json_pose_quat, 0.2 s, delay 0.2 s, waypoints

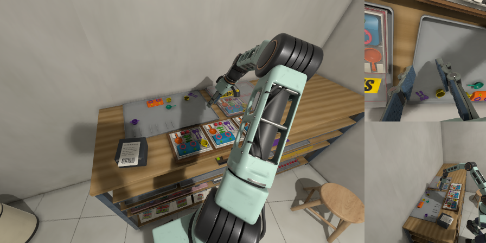R 594 -292 75, 31 19 -93, -45 89 4, 47. Base. Camera -3 108 603, 67 -23 -70, -33 -94 0
{"arm": {"position": [0.594, -0.292, 0.075], "rotation": [0.179, -0.222, 0.957, 0.060], "gripper": 0.047}, "base": [0.000, 0.000, 0.000]}

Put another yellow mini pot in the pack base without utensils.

{"arm": {"position": [0.697, -0.229, 0.076], "rotation": [0.230, -0.295, 0.924, 0.083]}}
